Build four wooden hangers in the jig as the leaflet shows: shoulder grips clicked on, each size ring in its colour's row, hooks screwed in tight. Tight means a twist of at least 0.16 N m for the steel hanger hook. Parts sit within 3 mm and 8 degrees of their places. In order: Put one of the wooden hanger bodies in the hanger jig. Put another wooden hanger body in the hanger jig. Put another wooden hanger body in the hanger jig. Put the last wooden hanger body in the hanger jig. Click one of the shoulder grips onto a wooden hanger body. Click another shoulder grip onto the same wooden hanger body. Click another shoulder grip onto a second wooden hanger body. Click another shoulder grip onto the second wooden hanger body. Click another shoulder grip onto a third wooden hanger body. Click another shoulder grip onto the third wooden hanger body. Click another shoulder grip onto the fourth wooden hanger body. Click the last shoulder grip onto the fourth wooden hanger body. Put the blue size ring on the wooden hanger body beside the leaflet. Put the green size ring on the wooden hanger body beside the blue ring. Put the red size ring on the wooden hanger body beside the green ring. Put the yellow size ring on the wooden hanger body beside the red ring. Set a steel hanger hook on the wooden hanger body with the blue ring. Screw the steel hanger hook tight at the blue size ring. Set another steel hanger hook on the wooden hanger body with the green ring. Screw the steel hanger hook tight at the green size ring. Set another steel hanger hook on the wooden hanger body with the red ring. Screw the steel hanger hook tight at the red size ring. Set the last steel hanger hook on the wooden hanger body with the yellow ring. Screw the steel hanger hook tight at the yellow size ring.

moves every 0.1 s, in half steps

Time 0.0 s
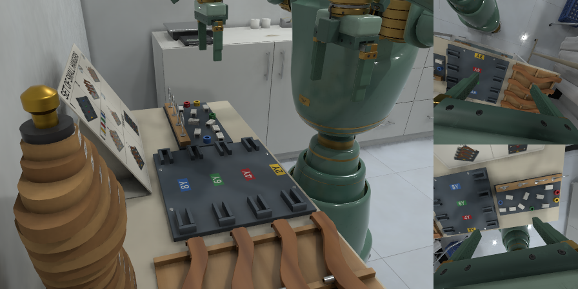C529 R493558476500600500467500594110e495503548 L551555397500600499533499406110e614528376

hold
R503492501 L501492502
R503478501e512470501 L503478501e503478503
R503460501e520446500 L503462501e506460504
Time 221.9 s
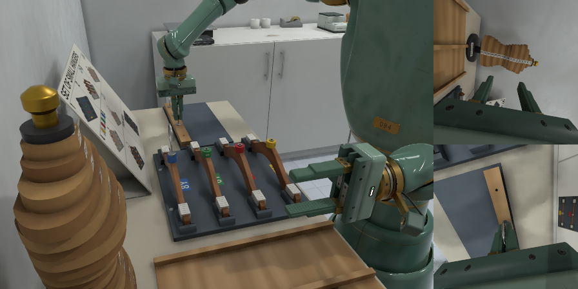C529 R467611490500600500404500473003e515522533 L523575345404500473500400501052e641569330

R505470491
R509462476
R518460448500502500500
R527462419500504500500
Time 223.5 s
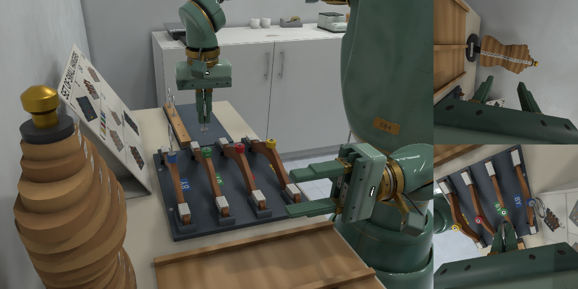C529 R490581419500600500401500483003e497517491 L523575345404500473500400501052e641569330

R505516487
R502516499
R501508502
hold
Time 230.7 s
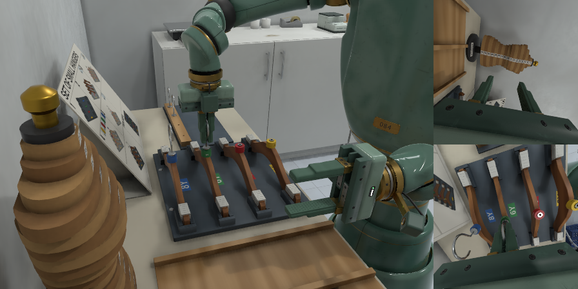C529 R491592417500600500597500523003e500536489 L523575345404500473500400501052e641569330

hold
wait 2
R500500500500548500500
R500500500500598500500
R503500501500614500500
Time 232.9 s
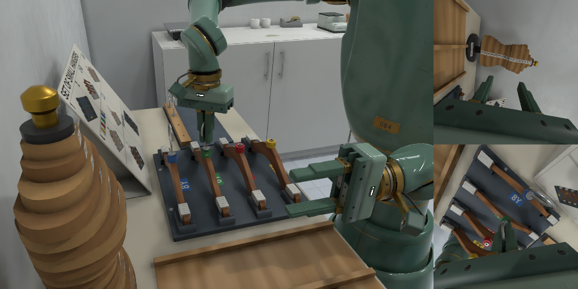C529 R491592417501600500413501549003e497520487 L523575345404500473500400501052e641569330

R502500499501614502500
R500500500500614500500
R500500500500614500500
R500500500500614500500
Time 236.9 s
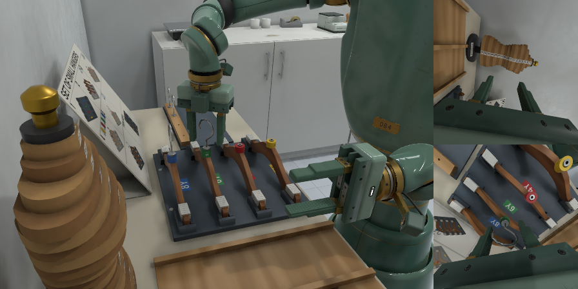C529 R491592417500600500598500479038e499534489 L523575345404500473500400501052e641569330

R501500502500398500462
R500500500498438501500
R500500500500480500500
hold
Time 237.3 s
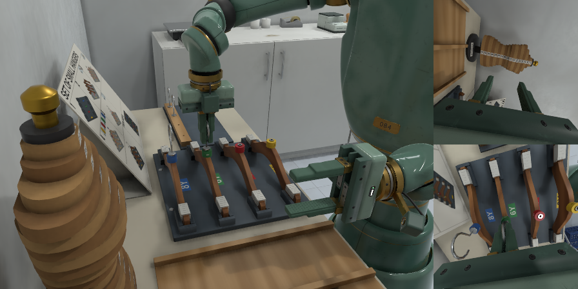C529 R491592417500600500596500527003e500536489 L523575345404500473500400501052e641569330

hold
hold
hold
R500500500500548500500
R500500500500598500500
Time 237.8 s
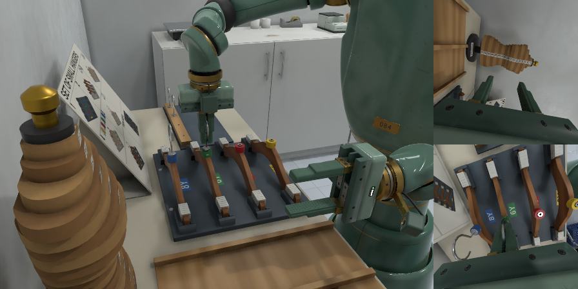C529 R491592417500600500599500512003e499535489 L523575345404500473500400501052e641569330

R503500501500614500500
R503500501500614500500
R500500500500614500500
R500500500500616500500
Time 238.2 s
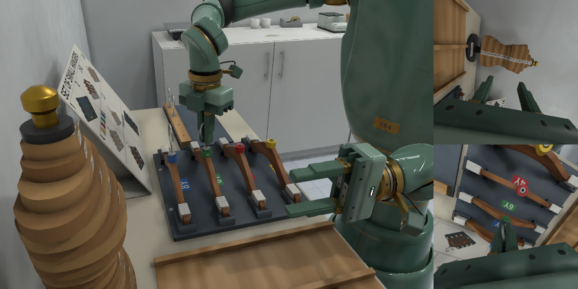C529 R491592417500600500573500432003e499532489 L523575345404500473500400501052e641569330

R502500499500616500500
R502500499500616500500
R501500502500616500500
R501500502500616500500
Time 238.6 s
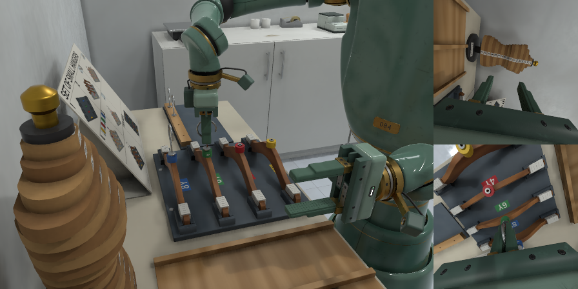C529 R491592417500600500503500400003e498529489 L523575345404500473500400501052e641569330

R500500500500614500500e496478495
R500500500500614500500
R500500500500614500500
R500500500500616500500
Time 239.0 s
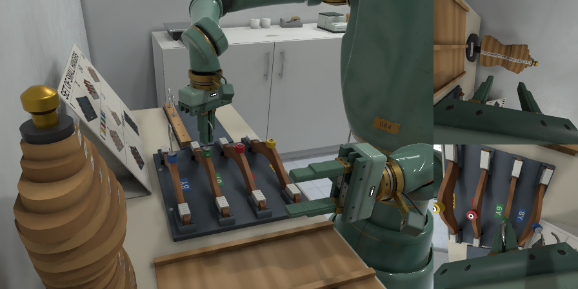C529 R491592417500600499418500442003e497524488 L523575345404500473500400501052e641569330

R500500500502616499500
R500500500502616499500
R500500500500614500500
R501500502501614502500
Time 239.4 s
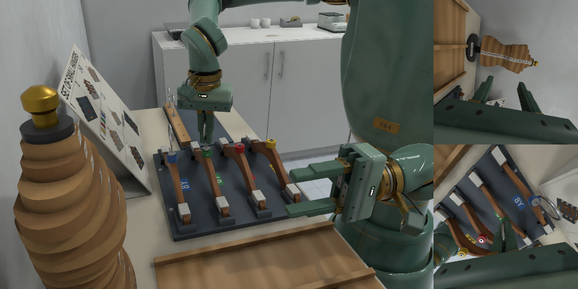C529 R491592417500600499404501528003e497521488 L523575345404500473500400501052e641569330

R500500500500614500500
R500500500500614500500
R500502500500616500500
R501500502500616500500
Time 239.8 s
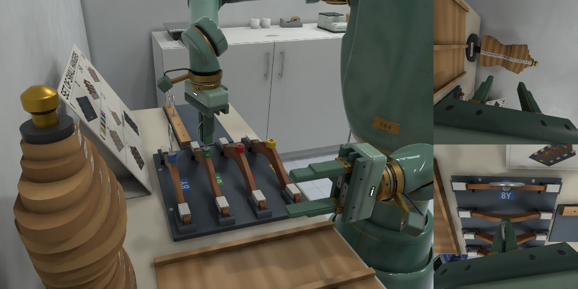C529 R491592417500600500450500587003e496518487 L523575345404500473500400501052e641569330

R501502502500616500500
R500502500500614500500e499478494
R500502500500616500500
R500502500500606500500
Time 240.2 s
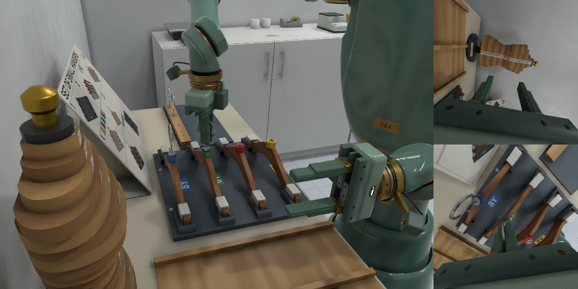C529 R491592417500600500546500589003e496514485 L523575345404500473500400501052e641569330

R501500502500566500500
R501500502500524500500
hold
hold
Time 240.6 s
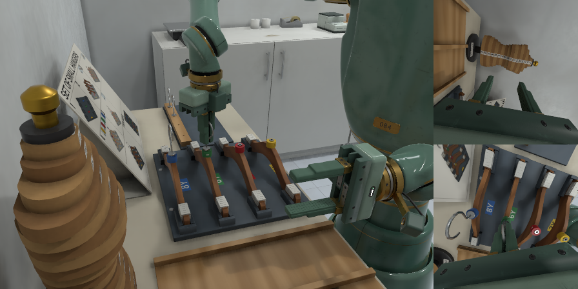C529 R491592417500600500570500571003e496512485 L523575345404500473500400501052e641569330

R500500500500492500540
R500500500500484500540
R500500500500466500540
R501500502500442500512
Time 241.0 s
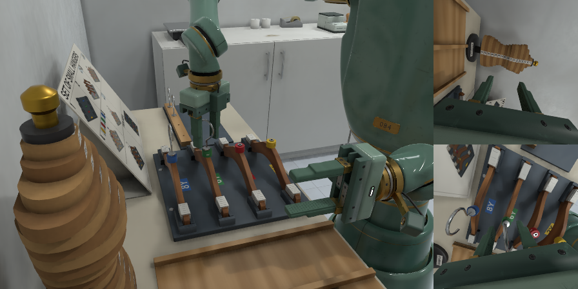C529 R491592417500600500560500580055e496513485 L523575345404500473500400501052e641569330

R501500502500418500500
R502498499500400500500
R500500500500392500500
R500500500500390500500
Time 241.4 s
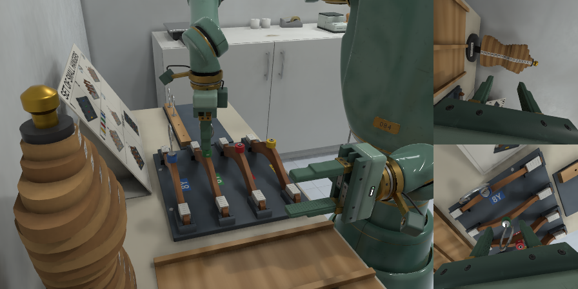C529 R491592417500600500502500600055e496517486 L523575345404500473500400501052e641569330

R501500502500390500500
R500498500499392498500
R502498499500390500500
R502500499500392500500
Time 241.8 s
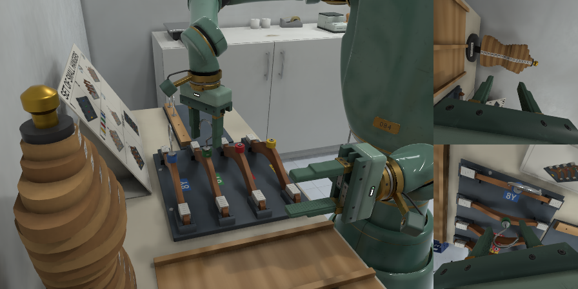C529 R491592417500600500421500561055e497520487 L523575345404500473500400501052e641569330

R500500500500390500500
R501500502500390500500
R501500502500392500500
R500500500500390500500e501508502
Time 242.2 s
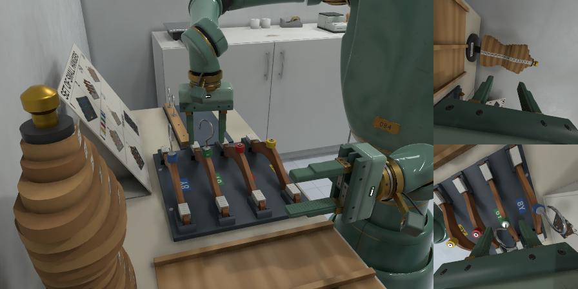C529 R491592417500600500402500480055e497524488 L523575345404500473500400501052e641569330

R500498500500392500500
R502498499500392500500
R503500501498392501500
R501500502498392501500
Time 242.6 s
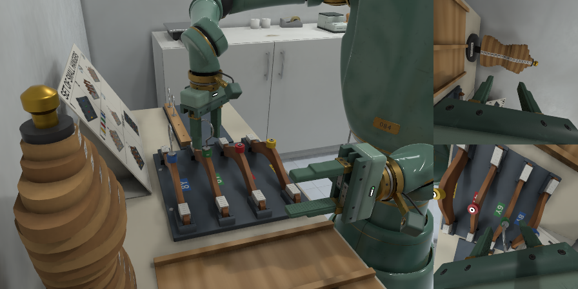C529 R491592417500600500448500414055e497527488 L523575345404500473500400501052e641569330

R500500500500390500500
R500498500500390500500
R500498500500392500500
R501500502500392500500
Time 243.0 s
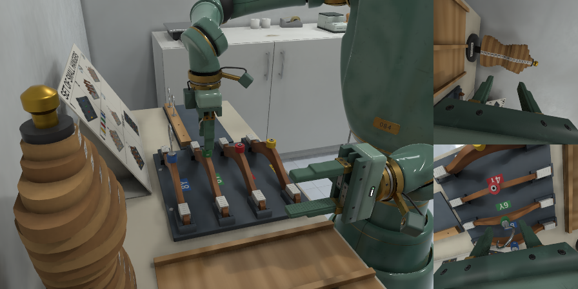C529 R491592417500600500519500402055e498530489 L523575345404500473500400501052e641569330

R500500500498390501500
R502500499498390501500
R502498499500392500500
R500500500500390500460
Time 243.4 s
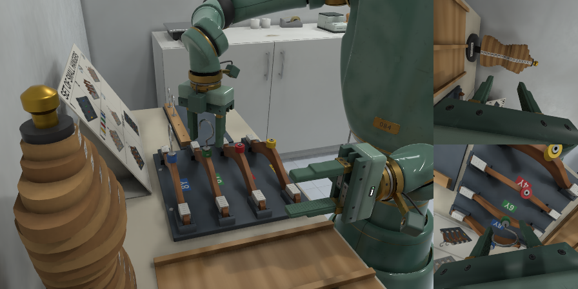C529 R491592417500600500591500459055e499533489 L523575345404500473500400501052e641569330

R500500500500392500460
R501500502500400500460
R501500502500438500484e501500502
hold
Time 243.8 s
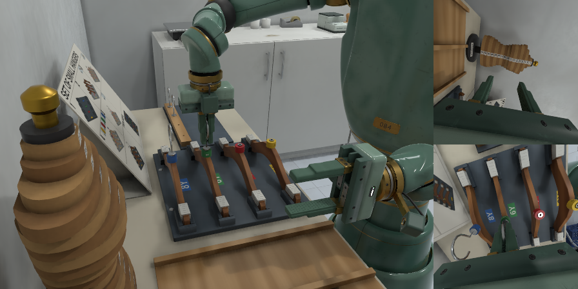C529 R491592417500600500597500526003e500535489 L523575345404500473500400501052e641569330

R500500500500498500500
hold
hold
hold
R501500502500550500500
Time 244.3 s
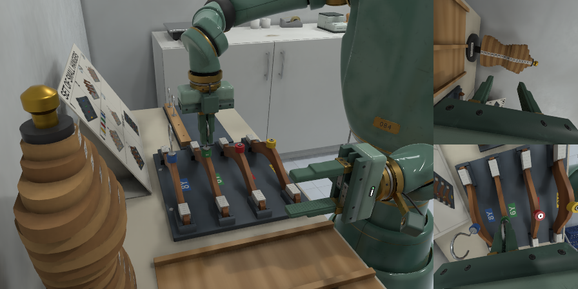C529 R491592417500600500596500527003e499535489 L523575345404500473500400501052e641569330

R501500502500600500500
R501500502500614500500
R501500502500614500500
R501500502500616500500
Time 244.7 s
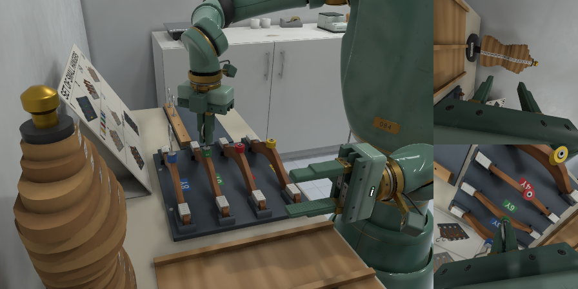C529 R491592417500600500585500448003e499532489 L523575345404500473500400501052e641569330

R503500501500616500500
R502500499500618500500
R502500499499616498500
R502500499499616498500
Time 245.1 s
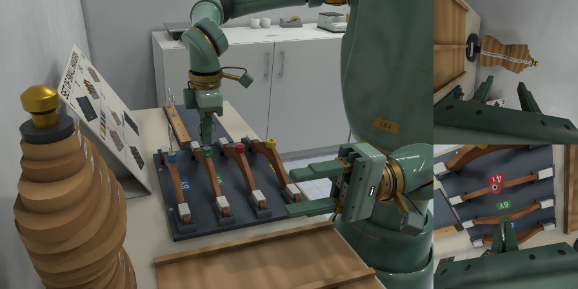C529 R491592417500600499512500401003e498529489 L523575345404500473500400501052e641569330

R502500499502616499500
R502500499502616499500
R502500499500612500500
R502500499500590500500
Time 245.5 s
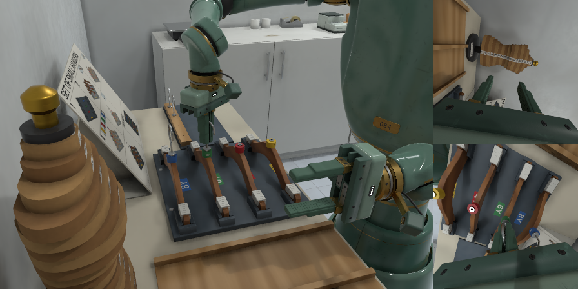C529 R491592417500600500431500427003e497526489 L523575346404500473500400501052e641569330

R502500499500566500500
R501500497500548500500
R501500497500538500500
R501500497500534500500
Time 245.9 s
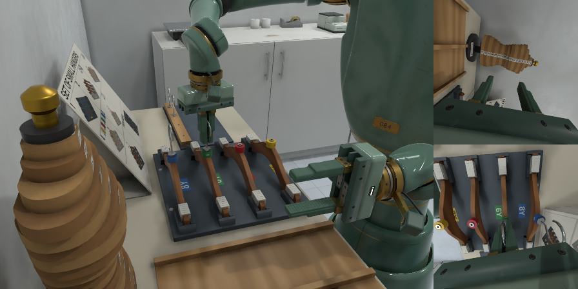C529 R491592417500600500410500457003e497525488 L523575346404500473500400501052e641569330

R501500497500528500500
R501500497500516500500
R501500497500506500500
hold
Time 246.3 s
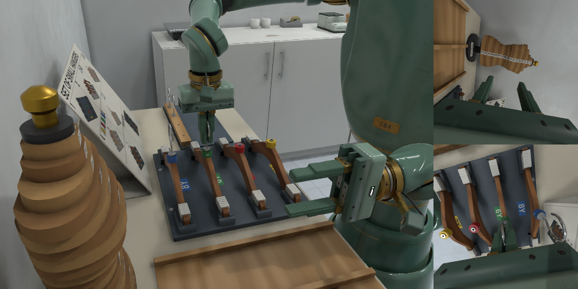C529 R491592417500600500404500473003e497524488 L523575345404500473500400501052e641569330

hold
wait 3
R499500498500500500527
R500500500
hold
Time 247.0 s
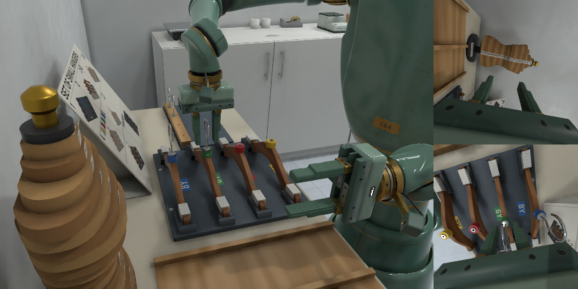C529 R491592417500600500404500473030e497524488 L523575345404500473500400501052e641569330

R499496503
R499492503
R500486500
R502466499
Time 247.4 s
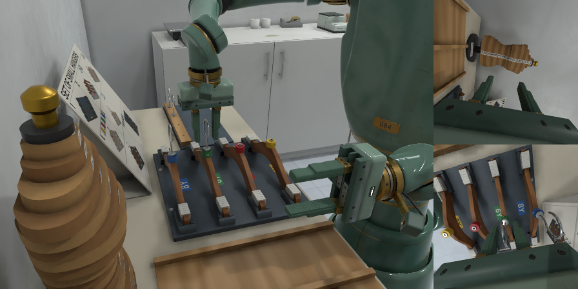C529 R491590417500600500404500473030e497523488 L523575345404500473500400501052e641569330

R501444502
R500434509
R497436523500498500500
R487460557
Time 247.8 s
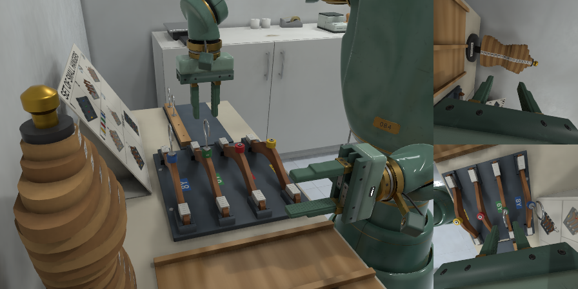C529 R490576421500600499404500472030e497517492 L523575345404500473500400501052e641569330

R476484590502498499500
R468504607
R464516609
R463520612
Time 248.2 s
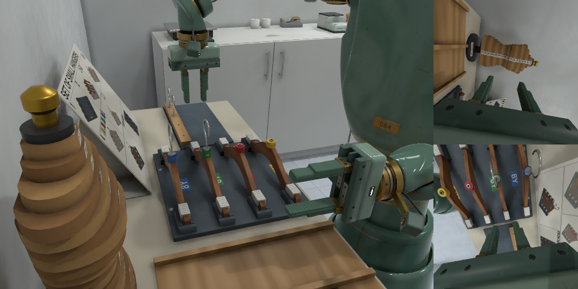C529 R484577442500600500404500472030e502517511 L523575345404500473500400501052e641569330

R463520612
R463520612
R462522612
R462522610
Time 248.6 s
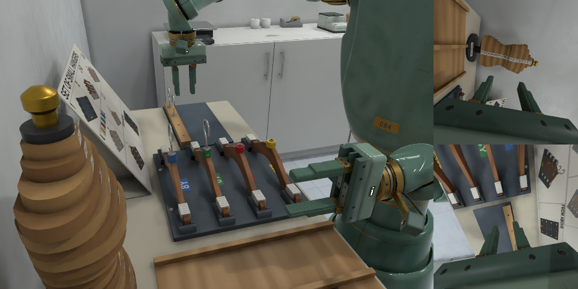C529 R475583469500600500404500472030e511517529 L523575345404500473500400501052e641569330

R462520610
R463520612
R465520611
R464522609
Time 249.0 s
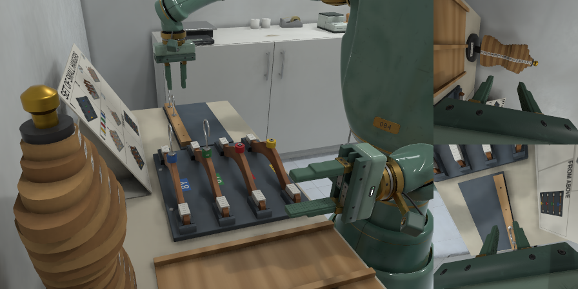C529 R467588494500600500404500472030e520516538 L523575345404500473500400501052e641569330

R467522601
R476524573
R486528542
R494524516
